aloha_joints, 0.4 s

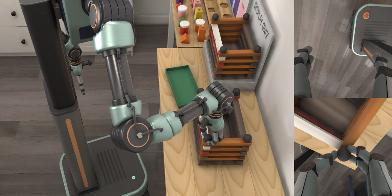R joints -16 48 110 45 -88 91, 348 -413 981, 0 0 -100, 24 -97 0, 19, tips 0 -19 145, 12 18 146, -12 18 146. L joints -41 8 68 13 -27 84, 0 300 677, 0 0 -100, 0 -100 0, 126, tips 0 75 145, 12 -74 147, -12 -74 147. Torso joints 916. Base. Camera -116 -985 2044, 23 59 -77, 93 -36 1
[-0.716, 0.134, 1.182, 0.221, -0.472, 1.461, 1.00, 0.000, 0.075, 0.145, 0.012, -0.074, 0.147, -0.012, -0.074, 0.147, -0.286, 0.831, 1.927, 0.790, -1.530, 1.590, 0.15, 0.000, -0.019, 0.145, 0.012, 0.018, 0.146, -0.012, 0.018, 0.146, 0.916, 0.000, 0.000, 0.000]

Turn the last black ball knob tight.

[-0.716, 0.134, 1.181, 0.221, -0.471, 1.461, 1.00, 0.000, 0.075, 0.145, 0.012, -0.074, 0.147, -0.012, -0.074, 0.147, -0.281, 0.829, 1.923, 0.791, -1.536, 2.536, 0.03, 0.000, 0.009, 0.130, 0.012, -0.005, 0.136, -0.012, -0.005, 0.137, 0.916, 0.000, 0.000, 0.000]
